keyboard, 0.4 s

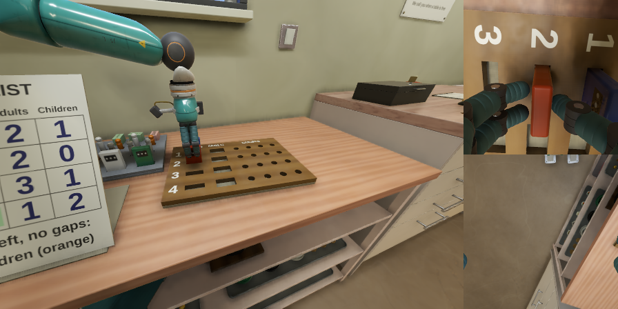R 284 -234 -82, 0 100 0, -70 0 72, 126, tips 0 -75 146, 12 74 147, -12 74 147. L -113 216 394, 1 100 0, -22 1 97, 18, tips 0 17 145, 12 -18 146, -12 -18 146. Base. Head 46 30. Camera 1060, 0 51 86, 100 0 0

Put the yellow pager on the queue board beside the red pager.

L> a1 r15 z4 thumb 0 2 0
